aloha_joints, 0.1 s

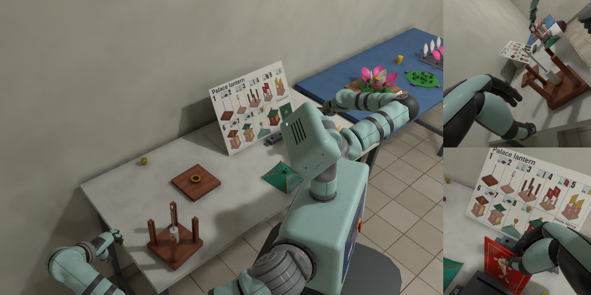R joints 95 146 -123 104 163 -42 -23, 252 -588 140, 19 44 -88, 92 -40 0, 0, tips 14 35 104, 18 47 103, 4 45 102. L joints 51 46 0 71 144 -125 -22, 544 281 179, 2 -34 -94, -6 94 -34, 40, tips 13 -13 104, 18 -65 105, 4 -66 105. Torso joints 218. Base. Camera -27 749 1167, 34 -68 -66, -89 -46 2
[0.890, 0.804, -0.008, 1.236, 2.518, -2.179, -0.383, 0.49, 0.013, -0.013, 0.104, 0.018, -0.065, 0.105, 0.004, -0.066, 0.105, 1.653, 2.554, -2.146, 1.807, 2.848, -0.727, -0.399, 0.00, 0.014, 0.035, 0.104, 0.018, 0.047, 0.103, 0.004, 0.045, 0.102, 0.218, 0.000, 0.000, 0.000]

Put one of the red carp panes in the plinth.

[0.890, 0.804, -0.008, 1.236, 2.517, -2.179, -0.383, 0.49, 0.013, -0.013, 0.104, 0.018, -0.066, 0.105, 0.004, -0.065, 0.105, 1.612, 2.565, -2.075, 1.814, 2.856, -0.764, -0.352, 0.00, 0.014, 0.044, 0.100, 0.017, 0.043, 0.102, 0.004, 0.042, 0.101, 0.218, 0.000, 0.000, 0.000]
